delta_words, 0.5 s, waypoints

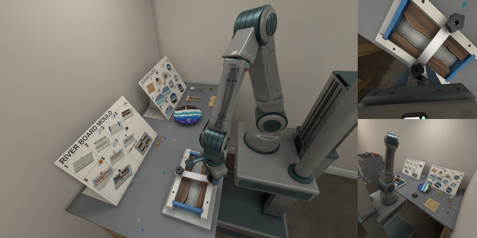R 75 608 326, 0 100 0, -39 0 92, 45. Base. Camera 704, -6 66 75, 100 9 0

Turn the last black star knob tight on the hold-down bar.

R right 0 tipaway 0 close 16 B500500500
